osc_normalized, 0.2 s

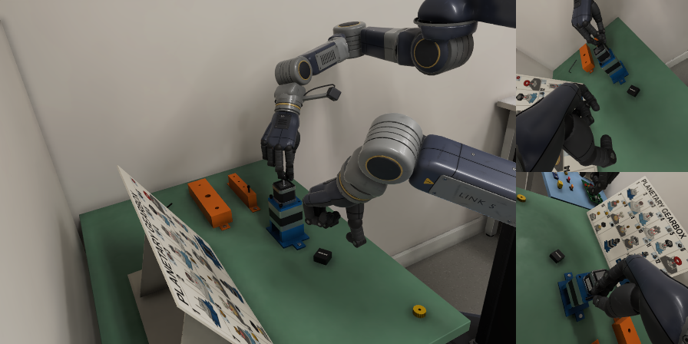R 455 -276 147, 5 2 -100, 71 71 5, 0, tips 15 40 124, 24 52 126, 6 55 125, -10 41 64, -22 40 57. L 511 1 171, 0 0 -100, -10 100 0, 27, tips 16 -18 107, 16 -76 108, 6 -44 74, -10 -40 66, -22 -39 60. Base. Camera 845 470 607, -34 -81 -47, -90 43 -9

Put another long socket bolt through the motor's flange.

[0.003, -0.002, 0.007, 0.000, 0.000, 0.000, 1.00, -0.001, -0.020, 0.003, 0.002, 0.008, 0.003, 0.000, 0.012, 0.004, 0.000, 0.000, 0.000, 0.000, 0.000, 0.000, 0.000, 0.000, 0.000, 0.000, 0.000, 0.000, 0.44, 0.000, 0.000, 0.000, 0.000, 0.000, 0.000, 0.000, 0.000, 0.000, 0.000, 0.000, 0.000, 0.000, 0.000, 0.000, 0.000, 0.000, 0.000]
